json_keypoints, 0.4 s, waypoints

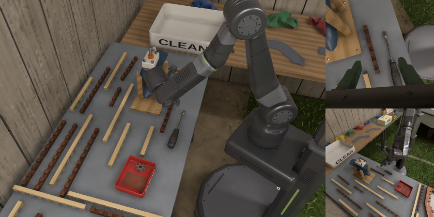R 434 173 193, 10 -45 -89, -98 -21 0, 68. Base. Camera -104 866 1115, 43 -52 -74, -77 -64 0
{"arm": {"points": [422.0, 226.2, 299.5, 476.8, 181.8, 192.8, 390.7, 163.3, 192.7]}, "base": [0.0, 0.0, 0.000]}

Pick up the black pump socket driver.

{"arm": {"points": [336.7, 284.3, 142.3, 405.8, 229.2, 50.1, 323.9, 196.8, 50.1]}}
